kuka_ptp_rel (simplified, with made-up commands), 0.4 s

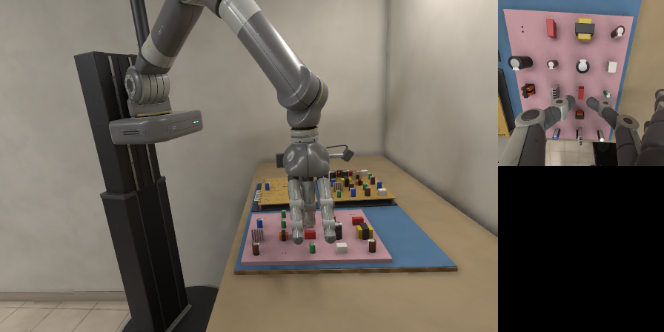R joints 19 50 2 92 -13 44 45, 630 -177 83, 0 0 -100, 30 -95 0, 19, tips 0 -22 176, 30 124 157, 0 20 178, -30 124 157. Torso joints 901. Base. Camera 780 -785 381, -42 87 -26, 91 40 -10

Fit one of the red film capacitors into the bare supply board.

PTP_REL {A1 -0.03, A2 0.96, A3 -0.04, A4 -0.35, A5 0.20, A6 -0.69, A7 0.18}
